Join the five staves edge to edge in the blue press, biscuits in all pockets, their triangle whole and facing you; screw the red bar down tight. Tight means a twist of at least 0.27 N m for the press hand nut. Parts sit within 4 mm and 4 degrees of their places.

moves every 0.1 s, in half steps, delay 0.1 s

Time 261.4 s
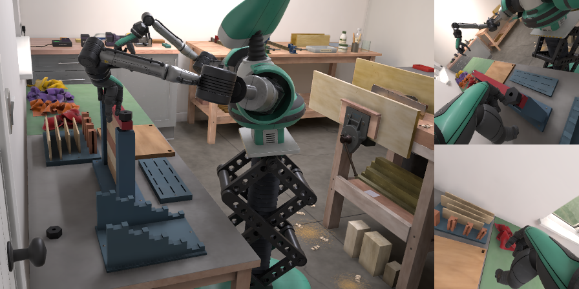C521 R403600744500600498400499491031t515515624i515578625m507543574r490540566l478539559e494600765 L433602562502600499486499401030t515487624i514426625m506457574r490460566l478461559e505569539

L552500511i500493500
L551500487i501498500
L545500477
L542500481i502503500
L527500501i502505500
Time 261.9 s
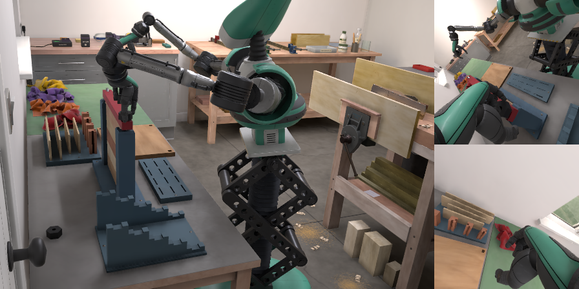C521 R404600744499600497400499491031t515515624i515578625m507543574r490540566l478539559e495600765 L444602562501600499486499401036t515487624i514414625m506457574r490460566l478461559e515571533

L505498529i501504500e501490502
L477498541e478484515
L457498535
L458502519
L477502506
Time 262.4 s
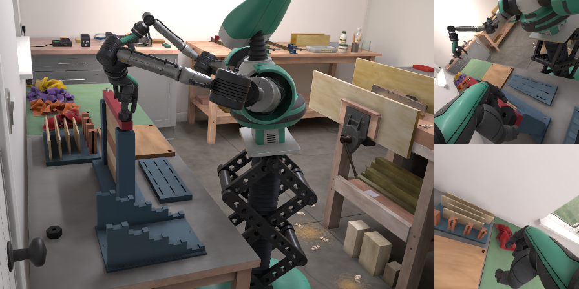C521 R404600744499600497400499491031t515515624i515578625m507543574r490540566l478539559e495600765 L441602568502600499485499401034t515487624i515419625m506457574r490460566l478461559e514570533

hold
hold
hold
hold
L498500501
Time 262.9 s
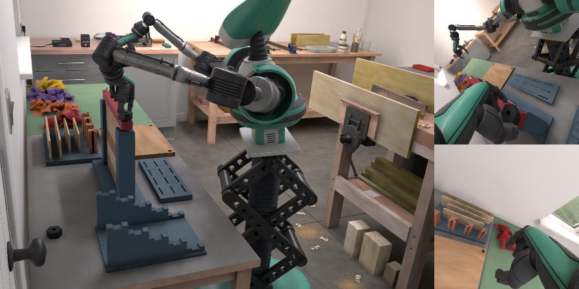C521 R404600744499600497400499491031t515515624i515578625m507543574r490540566l478539559e495600765 L439602569502600499486499401034t515487624i515419625m506457574r490460566l478461559e511570535

L500490500
L500476500
L499458498500498500500
L495448494500492500500
L488452488500484500500
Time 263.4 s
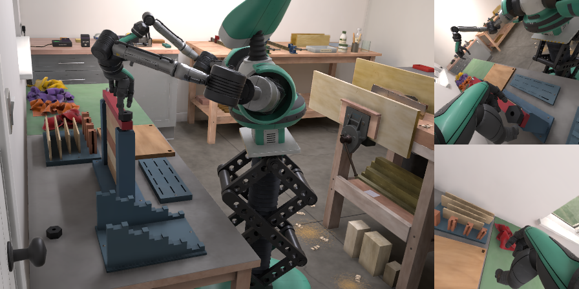C521 R404600744499600498400499491031t515515624i515578625m507543574r490540566l478539559e495600765 L439597568502600499486499401034t515487624i515419625m506457574r490460566l478461559e510569536

L479470479500474500500
L472492473500466500500e503492501
L469506470498462501500e505496497
L469514470498462501500e511500495
L470520470498460501500
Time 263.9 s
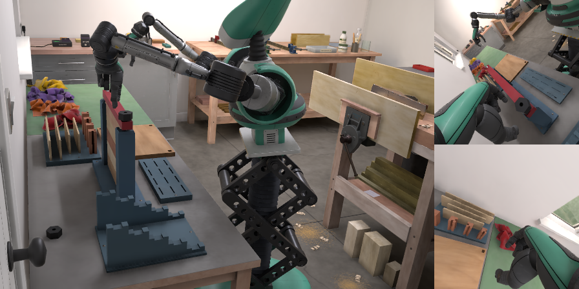C521 R404600744499600498400499491031t515515624i515578625m507543574r490540566l478539559e495600765 L433593563502600499512498401034t515487624i515419625m506457574r490460566l478461559e510566537

L471526471501460502500
L471530471501462502500
L471532471501462502500
L471532471498462501500
L472532473498460501500
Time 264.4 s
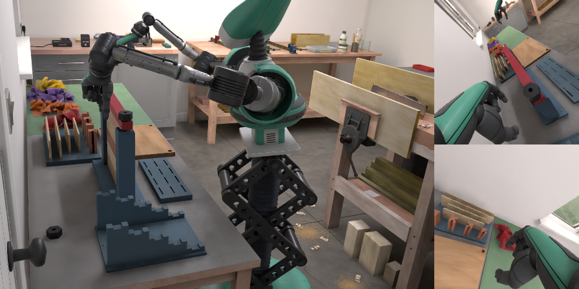C521 R404600744499600497400499491031t515515624i515578625m507543574r490540566l478539559e495600765 L425600556502600499544499410034t515487624i515419625m506457574r490460566l478461559e513569534

L473534475498460501500
L473536475501462502500
L473538475501462502500e508504494
L475538474499462503500
L475538474498462501500
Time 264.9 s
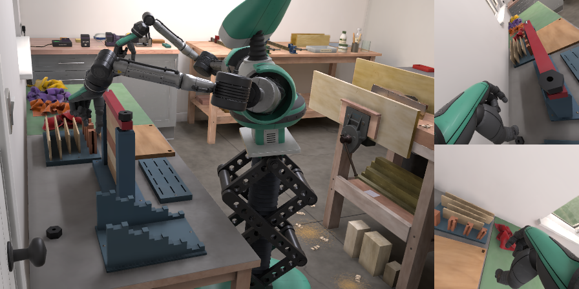C521 R404600744499600498400499491031t515515624i515578625m507543574r490540566l478539559e495600765 L418609549502600499572498430034t515487624i515419625m506457574r490460566l478461559e515571533

L477540475498462501500
L476542476500460500500
L477544475499460503500
L478544477499462503500
L479544479499462503500
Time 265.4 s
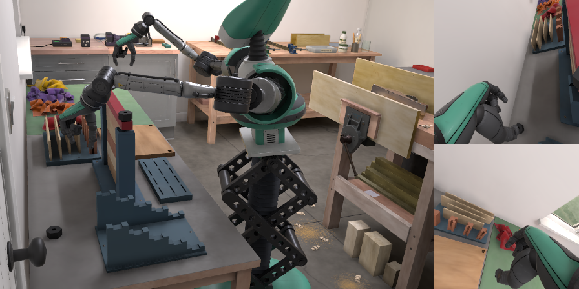C521 R404600744499600497400499491031t515515624i515578625m507543574r490540566l478539559e495600765 L412619543501600499591498458034t515487624i515419625m506457574r490460566l478461559e516573532

L479544479500462500500
L479546479500462500500
L479546479500462500500
L481548478498460501500e490512502
L482546480498460501500e488514503
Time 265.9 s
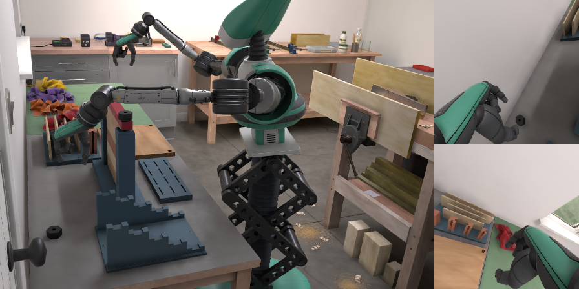C521 R404600744499600498400499491031t515515624i515578625m507543574r490540566l478539559e495600765 L407632537502600499600498493034t515487624i515419625m506457574r490460566l478461559e514575532

L482550480498462501500e484516503
L481548482501462502500e478516510
L483552482500462500500e476516511
L483550482500460500500
L484550481498460501500
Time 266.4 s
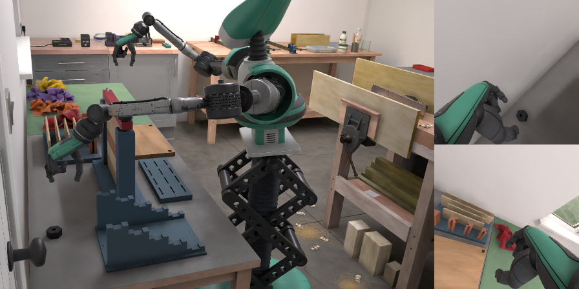C521 R404600744499600498400499491031t515515624i515578625m507543574r490540566l478539559e495600765 L403644533502600499597499523034t515487624i515419625m506457574r490460566l478461559e510578534

L484550481499460503500e474520514
L485554483498462501500e471526518
L485554483500462500500e464524523
L484552485500462500500
L488554484500460500500
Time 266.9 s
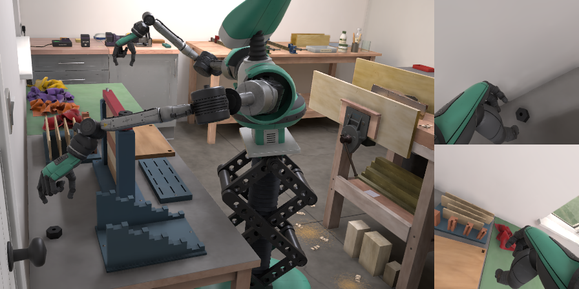C521 R404600744499600498400499491031t515515624i515578625m507543574r490540566l478539559e495600765 L399657528502600499584499554034t515487624i515419625m506457574r490460566l478461559e502583538

L489554485498462501500
L489552485498466501500
L490544489498474501500
L495534494500484500500
L499522498
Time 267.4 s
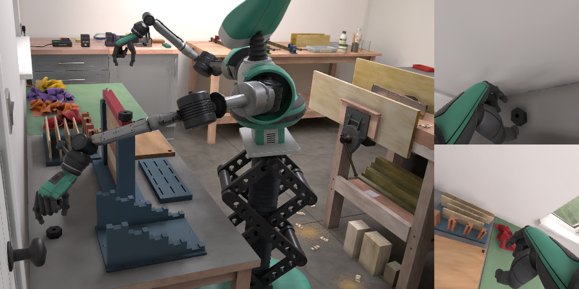C521 R404600744499600498400499491031t515515624i515578625m507543574r490540566l478539559e495600765 L396669525502600499566500575034t515487624i515419625m506457574r490460566l478461559e492590546

L500512500500498500500
hold
hold
hold
L501506497
L503518497501500502500
